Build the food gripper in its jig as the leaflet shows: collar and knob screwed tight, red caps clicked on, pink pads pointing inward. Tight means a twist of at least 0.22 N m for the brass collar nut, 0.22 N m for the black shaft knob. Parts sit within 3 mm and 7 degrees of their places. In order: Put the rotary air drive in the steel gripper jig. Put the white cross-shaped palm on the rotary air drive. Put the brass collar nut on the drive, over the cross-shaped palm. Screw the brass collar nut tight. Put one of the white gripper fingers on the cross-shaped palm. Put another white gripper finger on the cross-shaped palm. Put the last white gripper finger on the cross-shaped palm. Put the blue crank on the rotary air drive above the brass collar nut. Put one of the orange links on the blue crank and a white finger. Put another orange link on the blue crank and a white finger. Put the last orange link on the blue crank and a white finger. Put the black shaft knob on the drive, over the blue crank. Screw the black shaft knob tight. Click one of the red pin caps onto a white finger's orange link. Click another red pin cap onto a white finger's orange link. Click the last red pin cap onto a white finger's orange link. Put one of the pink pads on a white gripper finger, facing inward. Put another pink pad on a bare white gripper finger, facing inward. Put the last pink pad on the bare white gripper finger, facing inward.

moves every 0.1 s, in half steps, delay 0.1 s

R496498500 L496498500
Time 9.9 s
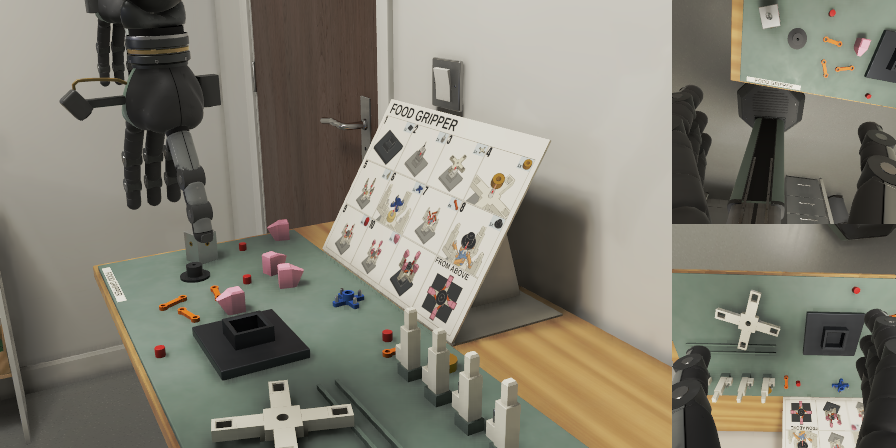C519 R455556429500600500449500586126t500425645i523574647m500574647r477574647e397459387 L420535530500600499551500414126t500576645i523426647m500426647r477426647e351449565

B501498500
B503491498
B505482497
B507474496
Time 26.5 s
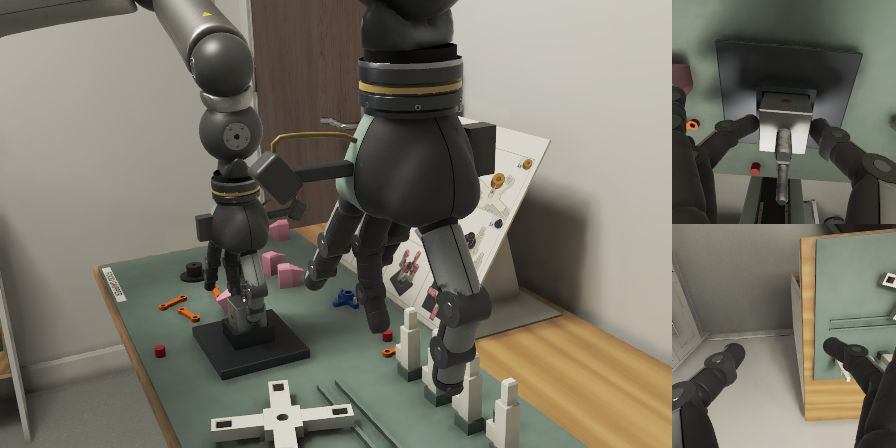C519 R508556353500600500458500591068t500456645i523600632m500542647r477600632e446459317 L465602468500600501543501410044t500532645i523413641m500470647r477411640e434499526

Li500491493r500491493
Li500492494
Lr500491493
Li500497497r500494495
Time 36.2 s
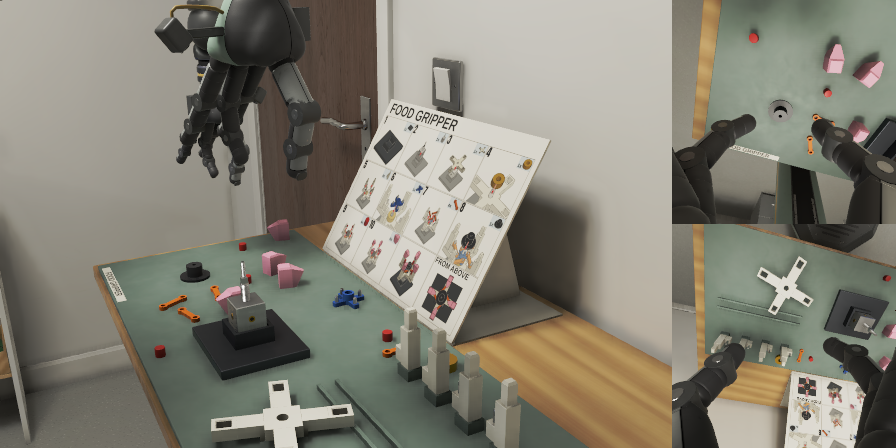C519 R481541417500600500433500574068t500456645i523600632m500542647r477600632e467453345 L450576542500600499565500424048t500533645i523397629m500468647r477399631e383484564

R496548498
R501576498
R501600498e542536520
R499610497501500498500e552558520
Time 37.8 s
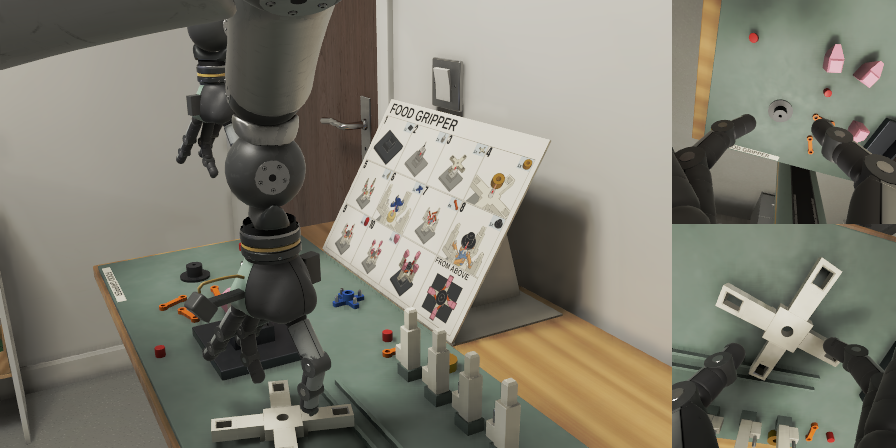C519 R481603417500600500433500574068t500456645i523600632m500542647r477600632e491494355 L450576542500600499565499424048t500533645i523397629m500468647r477399631e383484564

R496514503500502500500
R496526505
R496532505
R495532502
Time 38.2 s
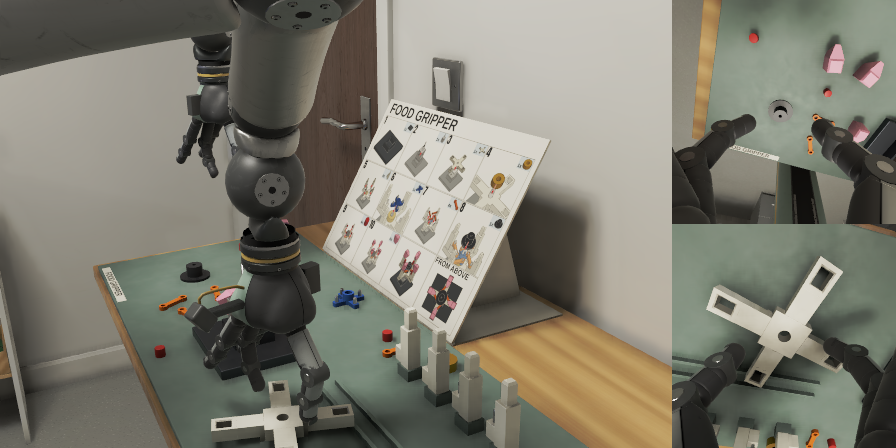C519 R480607418500600500434500575068t500456645i523600632m500542647r477600632e492496356 L450576542500600499565500424048t500533645i523397629m500468647r477399631e383484564

R497528501500502500500
R498522499e504526502
R497514496e502520501
hold
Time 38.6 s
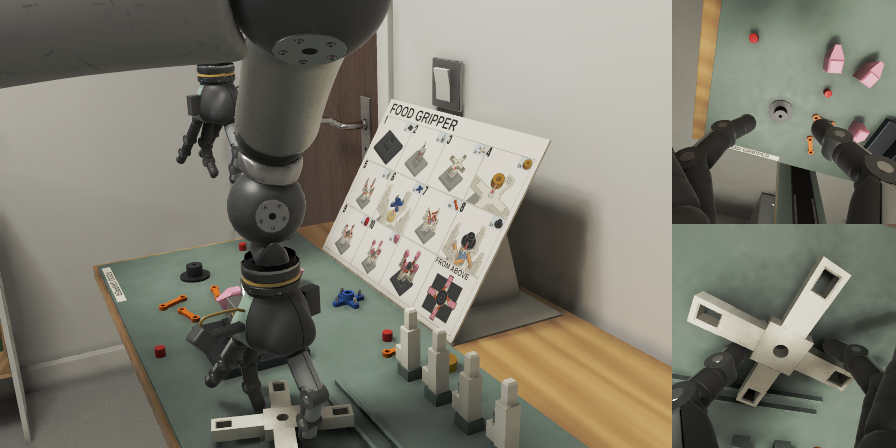C519 R480613418500600500434500575068t500456645i523600632m500542647r477600632e493501358 L450576542500600499565500424048t500533645i523397629m500468647r477399631e383484564

R498498499
Rt500501500i500503497m500498500r500503497
Rt500505500m500495500
Rt500508500m500492500
Rt500511500m500489500
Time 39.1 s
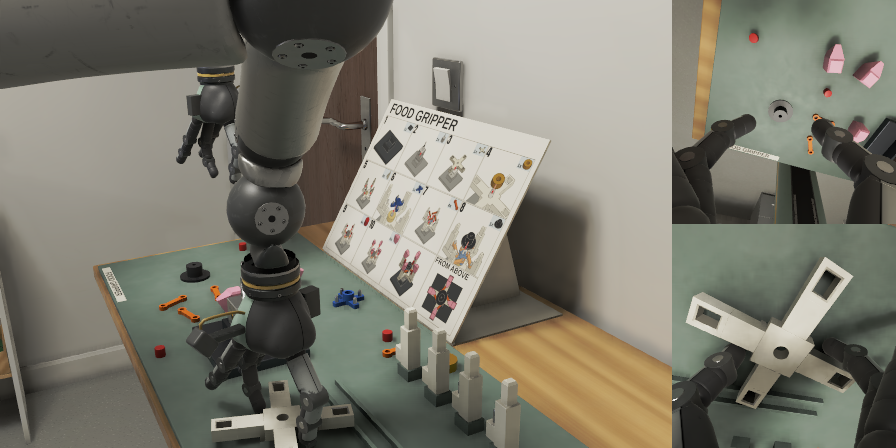C519 R480613418500600500434500575066t500457645i523599632m500541647r477599632e493501358 L450576542500600499565499424048t500533645i523397629m500468647r477399631e383484564

Rt500503499i500503497m500495499r500503497
Rt500511498i500501499m500483496r500501499
Rt500519495i500499501m500471490r500499501
Rt500526492i500496503m500463485r500496503
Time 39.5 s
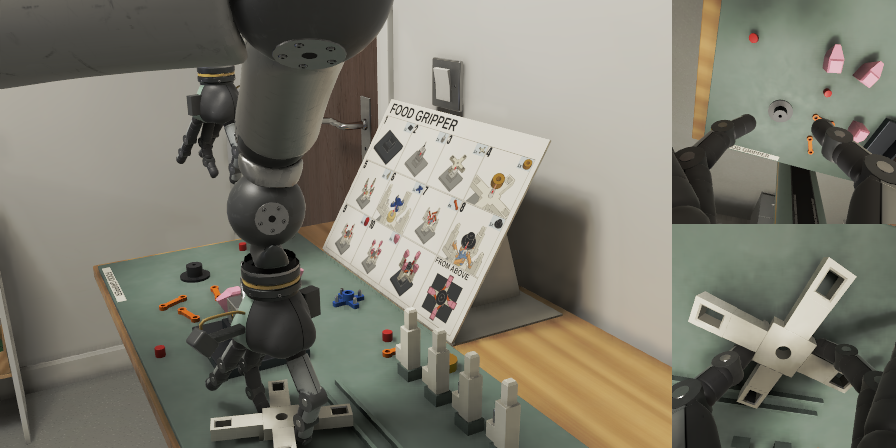C519 R480613418500600500434500575050t500464645i523598633m500532646r477598633e493501358 L450576542500600499565500424048t500533645i523397629m500468647r477399631e383484564

Ri500495504m500466487r500495504
Rt500529491i500494504m500463485r500494504
Rt500527492i500494504m500463486r500494504
Rm500464486
